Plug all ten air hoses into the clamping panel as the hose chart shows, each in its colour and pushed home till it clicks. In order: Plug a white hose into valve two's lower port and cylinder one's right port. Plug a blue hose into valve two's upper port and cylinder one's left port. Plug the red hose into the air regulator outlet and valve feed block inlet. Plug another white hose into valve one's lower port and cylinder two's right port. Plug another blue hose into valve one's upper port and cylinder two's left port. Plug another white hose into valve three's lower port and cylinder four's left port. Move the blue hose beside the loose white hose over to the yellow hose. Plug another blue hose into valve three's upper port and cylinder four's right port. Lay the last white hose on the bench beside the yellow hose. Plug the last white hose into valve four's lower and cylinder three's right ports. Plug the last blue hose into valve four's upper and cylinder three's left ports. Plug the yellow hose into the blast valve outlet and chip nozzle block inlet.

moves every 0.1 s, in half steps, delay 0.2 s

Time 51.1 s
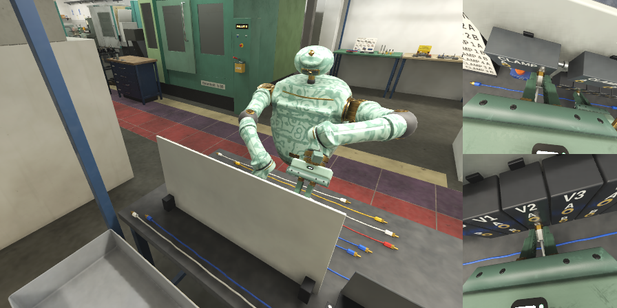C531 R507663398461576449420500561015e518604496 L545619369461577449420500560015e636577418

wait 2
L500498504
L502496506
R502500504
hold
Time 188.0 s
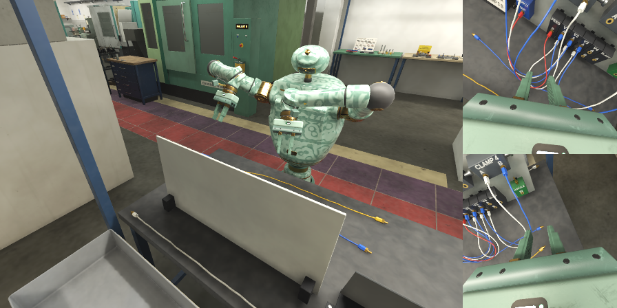C531 R484603498459582460431501573031e478563586 L554613439484581443403499525030e626557437

R527486566506506496500 L564448527506484498500e542472510
R520490550 L550460520504488498500
R514494536504502496500 L536472514502490498500
R508496520 L520484508
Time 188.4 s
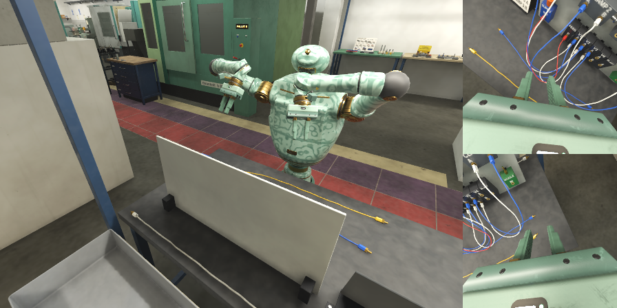C531 R490601511459584464434500575031e479563594 L566603444491582444401499514030e634552439

hold
hold
R500500500
hold
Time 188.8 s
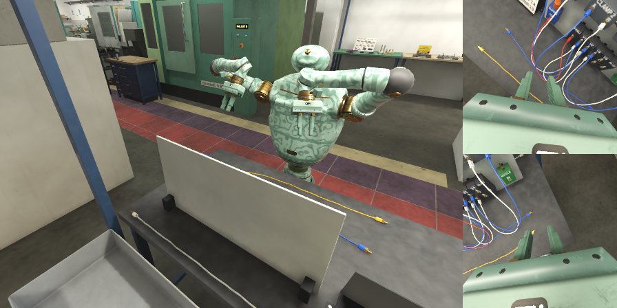C531 R491600515460585465434500575031e480564597 L570600446493583444401499511030e637549440

B500497500
B499493500
B499489500
B499484500
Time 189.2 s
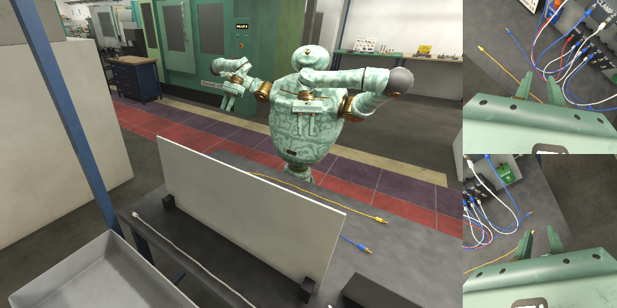C531 R490600516460585465434500575031e479564598 L569600446493583444401500511030e636549441

B498479500
B497475500
B497471500
B496467500
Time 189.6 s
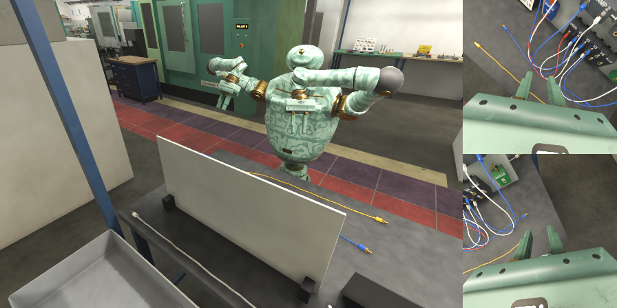C531 R484600522460585465434500575031e472564604 L563600452493583444401500511030e629549447

B496464500
B496460500
B495456501
B495454501
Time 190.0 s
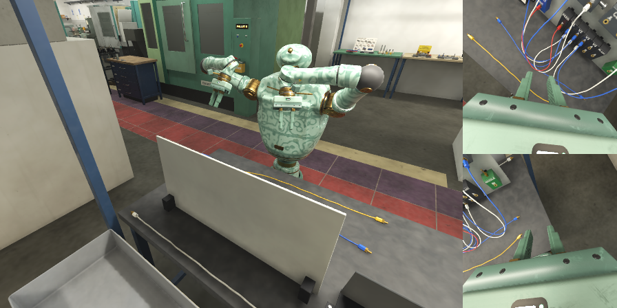C531 R472600533460585465434500575031e461564615 L551600463493583444401500511030e618549458

B495452500
B494450500
L500500502 B494448500
B494447500
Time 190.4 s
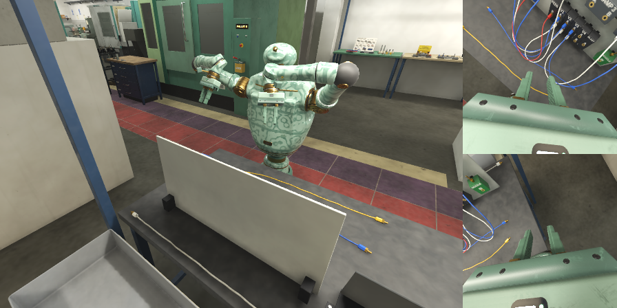C531 R457600547460585465434500575031e445564629 L536600478493583444401500511030e603549472

B494446500
B494445500
B494446501
B495447501
